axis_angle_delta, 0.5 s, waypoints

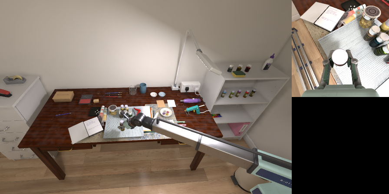R 673 920 104, 40 59 -71, 83 -56 0, 32. Base. Camera -47 849 1004, 75 -12 -65, -12 -99 3

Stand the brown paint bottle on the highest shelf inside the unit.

position: -0.1 -1.3 0.6; gripper: 2.1
base: 0.0 0.0 0.0
